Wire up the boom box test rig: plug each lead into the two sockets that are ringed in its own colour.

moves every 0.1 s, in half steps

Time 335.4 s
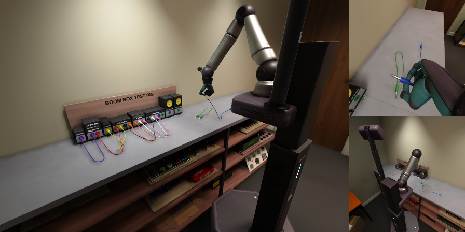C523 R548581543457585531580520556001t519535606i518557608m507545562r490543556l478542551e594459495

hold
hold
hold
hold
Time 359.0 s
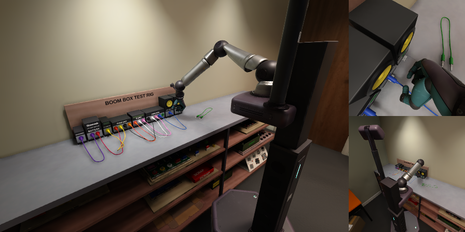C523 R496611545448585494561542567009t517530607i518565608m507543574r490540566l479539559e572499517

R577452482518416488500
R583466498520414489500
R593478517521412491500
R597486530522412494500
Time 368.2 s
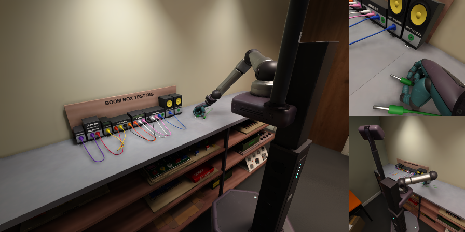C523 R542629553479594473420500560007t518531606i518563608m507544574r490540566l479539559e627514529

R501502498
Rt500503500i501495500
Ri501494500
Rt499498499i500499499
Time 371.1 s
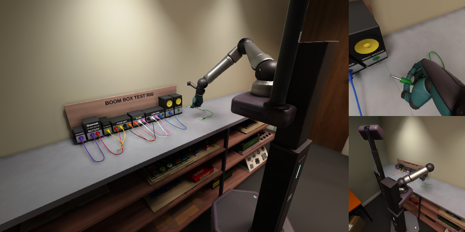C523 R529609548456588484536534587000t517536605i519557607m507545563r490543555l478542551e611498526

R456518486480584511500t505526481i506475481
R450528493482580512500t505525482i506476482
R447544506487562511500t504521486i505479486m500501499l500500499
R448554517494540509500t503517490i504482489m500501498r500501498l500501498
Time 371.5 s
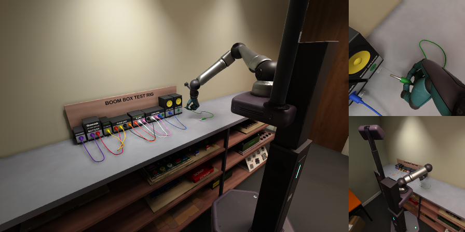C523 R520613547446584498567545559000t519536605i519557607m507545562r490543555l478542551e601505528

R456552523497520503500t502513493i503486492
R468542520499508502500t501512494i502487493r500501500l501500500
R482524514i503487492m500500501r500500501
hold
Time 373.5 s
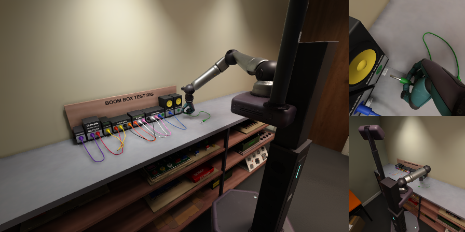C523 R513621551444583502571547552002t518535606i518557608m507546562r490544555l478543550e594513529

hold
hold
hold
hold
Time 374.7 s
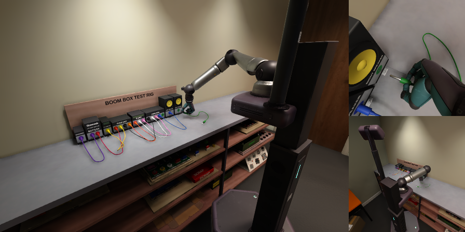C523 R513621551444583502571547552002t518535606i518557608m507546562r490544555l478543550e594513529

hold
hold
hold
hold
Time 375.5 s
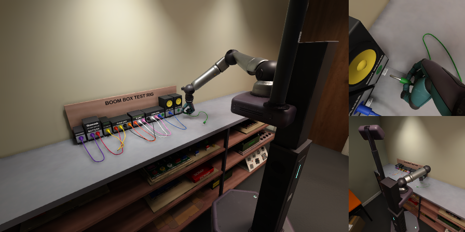C523 R513621552444583501571547552002t518535606i518557608m507546562r490544555l478543550e594513529

R481498530493504494500
R481500526493504494500
R486498521
R490498514
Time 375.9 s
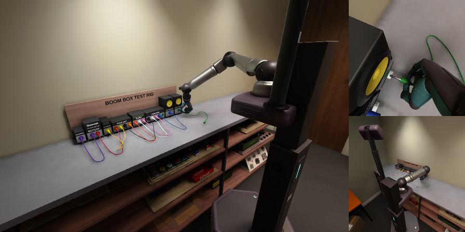C523 R510621556447585499574547548002t518535606i518557608m507546562r490544555l478543550e591517529

R493498511
R494498509
R492498512500502500500
R492498514498502499500
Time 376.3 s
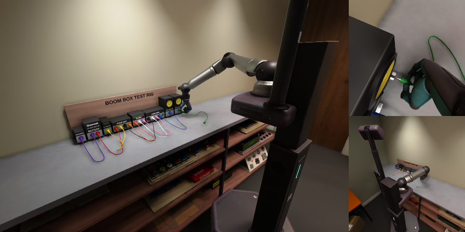C523 R509621558447585499574547548002t518535606i518557608m507546562r490544555l478543550e590518528

R492498514
R491498516
R492498512
R492498512500502500500t503514493i503485491m500499501r500500501l500499501
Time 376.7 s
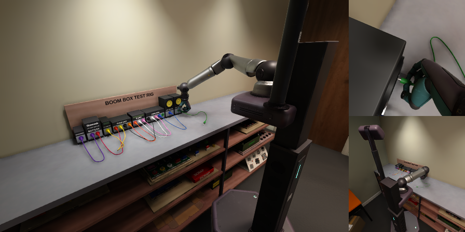C523 R507621561447585499575547547002t517535606i518557608m507546562r490544555l478543550e588519528

R491496512498506499500t504517491i504483489
R491496510497508497500t504520488i504481486
R493496511497510497500t505523486i505479484
R492496512497510497500t505525484i506477482
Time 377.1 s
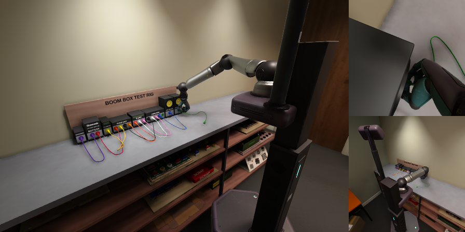C523 R506621562448586499577547543001t517535605i519557607m507545563r490544556l478542551e586521528

R492496514496510499500t506527482i506475480
R491496516
R491496518
R491496516500502500500t507526481
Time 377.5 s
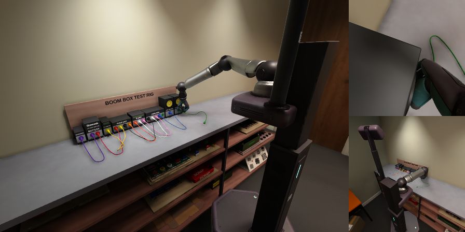C523 R505621563449586500579547539000t516536605i519557607m507545563r490544556l478542551e584522527

R491494516500502500500
R491494516500504500500
R491494516498504499500
R491494518
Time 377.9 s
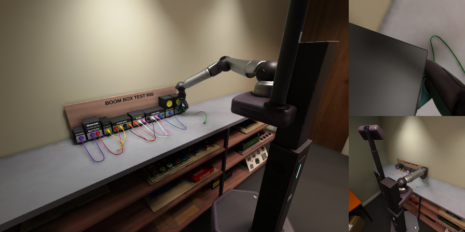C523 R504621564450586500580547538000t515536605i518557607m507545563r490544556l478542551e583523527

R491494516500502500500t506525481
hold
R498496508505492503500
R504498501509484505500
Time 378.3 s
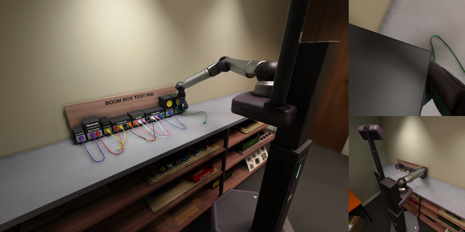C523 R503621565450586500580547537000t513537604i518558607m507545563r490544556l478542551e582524527

R507498498509482505500
R507498496507486504500
R507498498
hold
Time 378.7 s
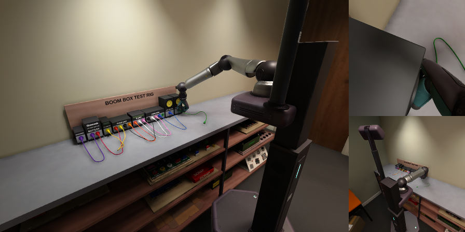C523 R504621564447585500576547546000t516537605i519557607m507545563r490544556l478542551e585521528

hold
R504498499500498500500
hold
hold
hold
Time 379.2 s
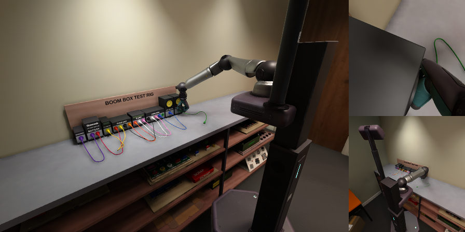C523 R504621564448585499575547547000t516537605i519557607m507545563r490544556l478542551e585521528

Rt502514492i503485492
Rt499500500i500499500
Rt500498500i500502500
Rt500496501i500504499
Rt501494501i500505499m500499503r500499502l500500501
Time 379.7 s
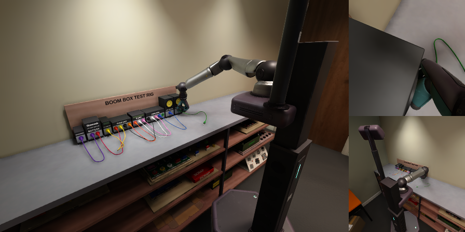C523 R504621564448585499575547547004t516533606i518560608m507545563r490544556l478542551e585521528

Rt501494501i499505499m500499507r500498506l501497503
Rt501497500i499503500m500498507r500499504l501499504
Rt501500499m500500506r500497504l501498504
R503498495501498502500m499500505r500499504l501500505
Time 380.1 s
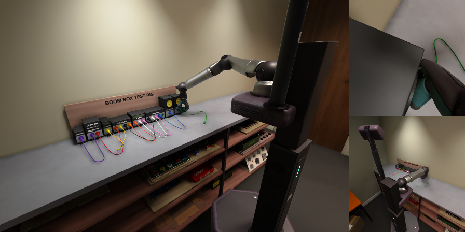C523 R504621564447585499575547547010t517529606i518564607m507543570r490541561l478540555e586521528

R509498488505496503500t501501500r500499504
R515496483507496506500r500500502
R518496480509494506500m500500501r500500502l500500502
R515496481507496506500
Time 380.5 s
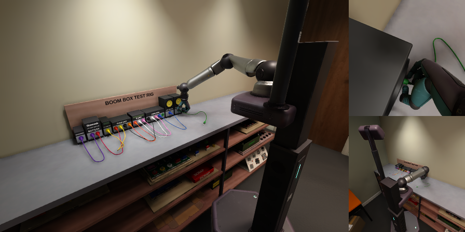C523 R506621562445584501573547550010t517529606i518565607m506543574r490540565l479539559e588519528

hold
R504498493
hold
hold
R506488500
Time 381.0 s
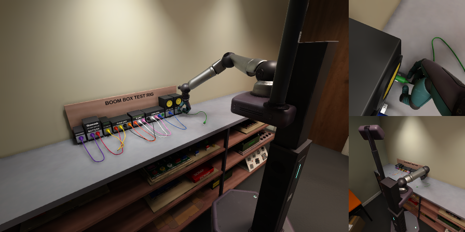C523 R507621561444583502571547551010t518529606i518565607m506543574r490540566l479539560e589517528

R514476502502496501500
R530456498503482497500e538470504
R542444489506464493500
R552440477509442490500
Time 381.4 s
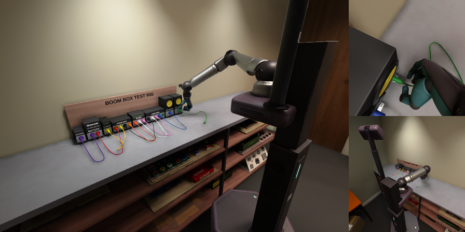C523 R510615560445584498568545558010t518529606i518565607m506543574r490540566l479539560e595513529

R554446467513426489500
R557456459515416490500
R558466454517414492500
R561476450519412493500
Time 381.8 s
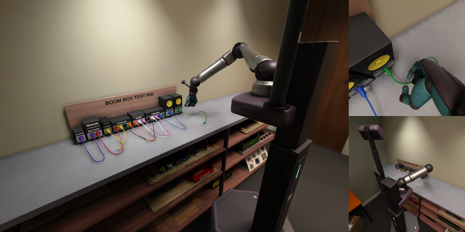C523 R520607554455588483537536586010t518529606i518565607m506543574r490540566l479539560e607502528

R561484450520412495500
R562490448519412499500e579468484
R564496449518412501500e581476485
R564502449520412503500
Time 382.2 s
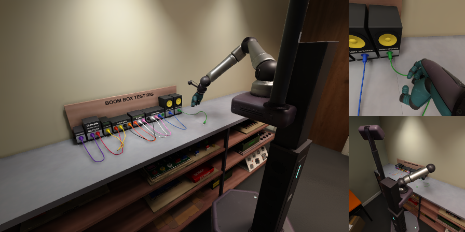C523 R531605545468591473490525596010t518529606i518565607m506543574r490540566l479539560e620495525

R564506449519412505500
R562512448518412509500
R562516448516412510500
R559522450515412514500
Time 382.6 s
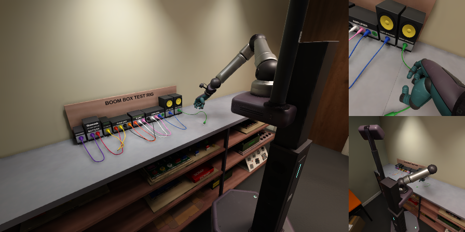C523 R541607537480593470442513580010t518529606i518565607m506543574r490540566l479539560e630492522

R559528450513414514500
R556542453510418515500
R551554458508426515500e498532514
R533560470503450511500
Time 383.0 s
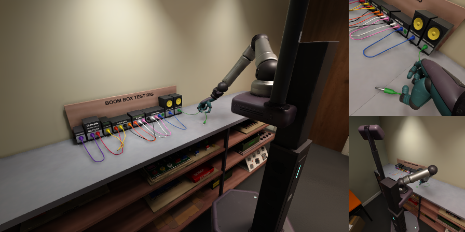C523 R551614529487594469410502544010t518529606i518565607m506543574r490540566l479539560e632493522

R517554484
R504536493499492502500
hold
hold
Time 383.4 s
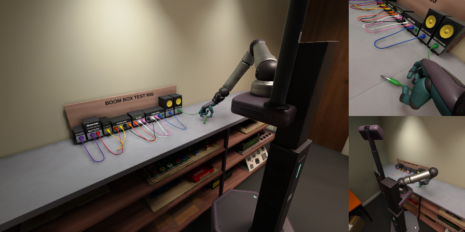C523 R553621527488594467406500534010t518529606i518565607m506543574r490540566l479539560e632499524

hold
hold
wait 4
R493508479500502500500
R487520463500504500500
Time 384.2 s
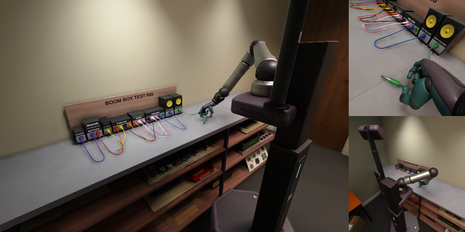C523 R552622526488594468406500535010t518529606i518565607m506543574r490540566l479539560e632500524

R485530455
R488534461
R494534478502502501500
R497532487
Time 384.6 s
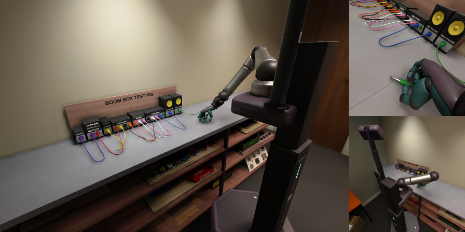C523 R550628520487594468407500536010t518529606i518565607m506543574r490540566l479539560e636509526

R499522496
R501512498
hold
hold
Rt499505500i500495500
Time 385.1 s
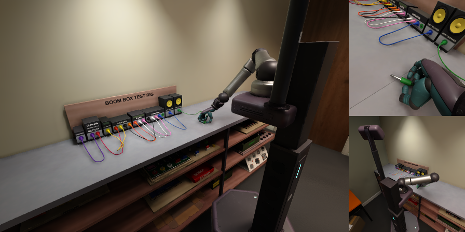C523 R550629520487594468407500536010t518529606i518565607m506543574r490540566l479539560e638513526

hold
hold
Ri501495500
hold
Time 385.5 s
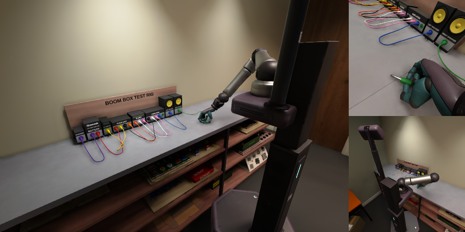C523 R550629520487594468407500536003t518533606i518560608m506543574r490540566l479539560e638513526

Rt500497500i500499500
Rt500500499i500499499r500500499l500500499
Rt500503499i500497498m500500497r500500497l501500497
Rt501505498i501496498
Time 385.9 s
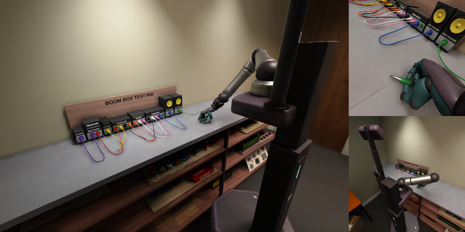C523 R550630520487594468407499536003t518533605i518558607m506543572r490540564l479539558e638513526

Rm500500497r500500497l501501497
Rt500505498i501495498m500500497r500500497l501500497
Rt500504499m500500497l500500498
Rt500505499m500500497r500500497l500500498
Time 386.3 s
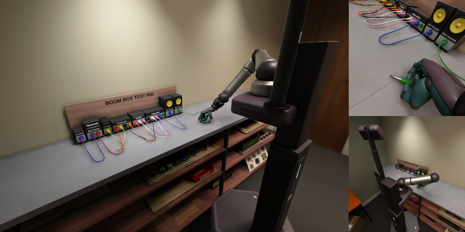C523 R550630520487594468407499536002t518534605i519558607m506543569r490540561l479540555e638513526

Rm500500497l500500498
Ri501494498m500500497r500501497l500501498
R501494498t501512494i502488494m500501498
R501484498t502521487i504480487l500501499
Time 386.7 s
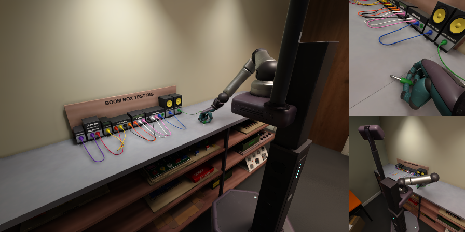C523 R550629520487594468407500536001t518535605i519557607m506544565r490541558l479541553e638513526

R499466498501504498500t503525483i505477483m500501498r500501499l500501499
R495442497499508498500t502521487i504481487m500501498r500501498l500501498
R482422491497526495500t502516491i503485491m500500497
R462408481494550490500t502512494i502489494m500501498r499501498l500501498
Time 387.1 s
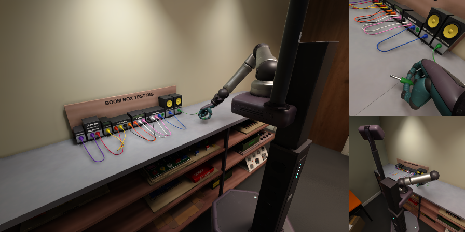C523 R549620520486594469410502544000t518535605i519557607m506545563r490542556l478542551e638506524

R445404473489572487500e554522485
R436404468488584484500t502515491i503486491r499501500
R428414468485588486500t503518489i504483489r500501500l500500501
R420426468485590488500t503520487i505481487m500500501
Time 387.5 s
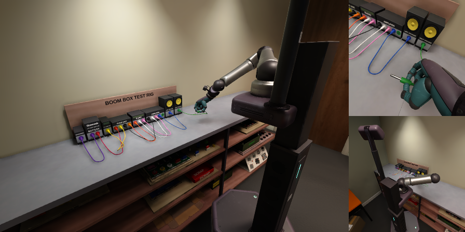C523 R537604515479593469441513580001t518535605i518557607m506546562r490543555l478542550e644510524

R407440467484590490500t503523485i505479485e387538544
R400452465481590493500t504525482i506477482e356536542
R395466467481590495500t504526481i506476481e336536532
R395480474480590497500e331536519
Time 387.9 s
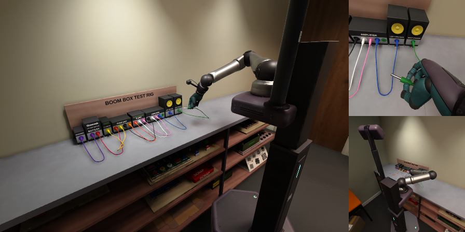C523 R520597510468591473489525596000t518536605i519557607m506545563r490543556l478542551e623516530

R399498489480590499500e345544508
R404518509481590503500
R411540530480590505500
R415556545481590507500
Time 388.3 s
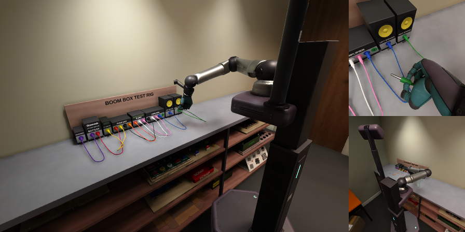C523 R503600512455587482537536585000t518536605i519557607m506545563r490543556l478542551e598524531

R417564554483588510500e406572479
R418570557487584511500e414574475
R423572556489568511500e421572470
R433572550494546509500e432562469
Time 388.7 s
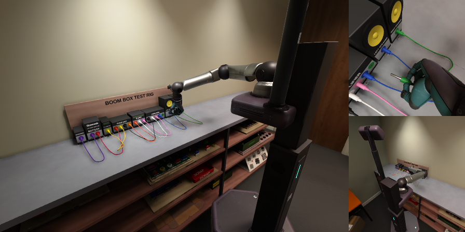C523 R488612522445584498568546557000t518536605i519557607m506545563r490543556l478542551e583536527

R445564543497524505500
R460552533
R475534522
hold
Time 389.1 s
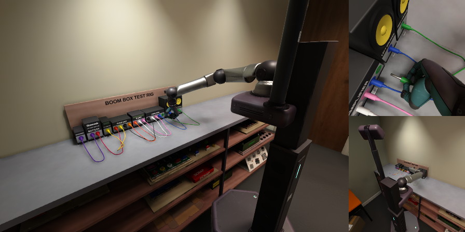C523 R481621528444583501571547552000t518536605i519557607m506545563r490543556l478542551e575543523

R499506504502500501500t503522485i505478484m500500499l501500500
R502500501t502518489i504481488m500500498r500501498l500500499
Rt501514492i503485491l500501498
Rt501511494i502488493r500501499l500500499
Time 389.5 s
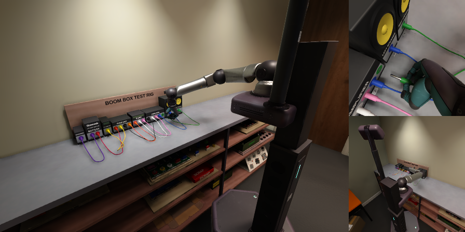C523 R481621528444583502572547552001t518536605i519557607m506545561r490544554l477543549e575543522

Rl501500500
Rm500500501r500500501l501499501
hold
R504496499
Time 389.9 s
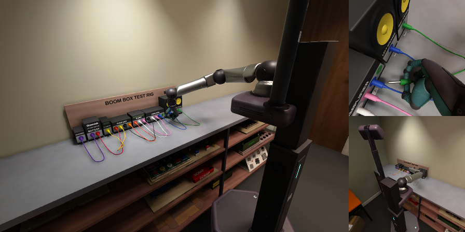C523 R481621528444583502572547552000t516535605i526556607m506545562r490544555l478542550e575543522

hold
Rt505512493m500500501
hold
hold
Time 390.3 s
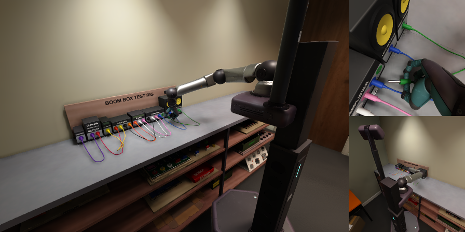C523 R481621528444583502572547552000t517535605i526556607m506545563r490544555l478542550e575543523

Rt505513493i496488492
R502500501
R499504510496506499500
R496512524493512496500i502489495
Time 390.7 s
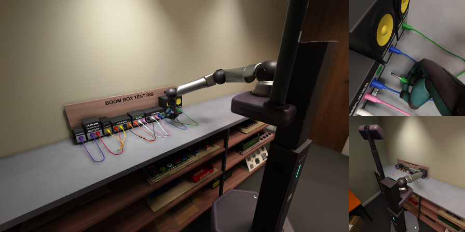C523 R481621529445583502572547550002t520535605i519557607m506546563r490544555l478542550e575543523

R493516533491516494500
R492518537491516494500
R495512526493512494500
Rt498513493i503485491
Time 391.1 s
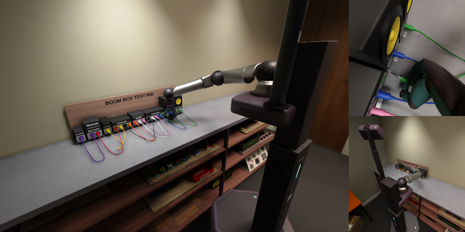C523 R479624534448585502578546542001t521536605i518558608m506546563r490544555l478542550e571545520

hold
hold
hold
hold
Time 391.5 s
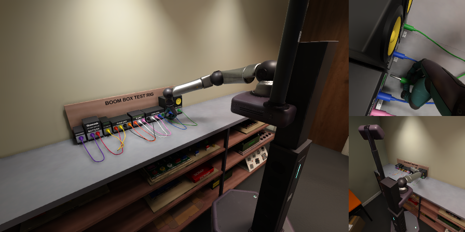C523 R479625534448586503579546541001t518536605i519558608m506546563r490544555l478542550e570545520

R497492497
R491486494500498500500
R486482490
R486482490498498499500
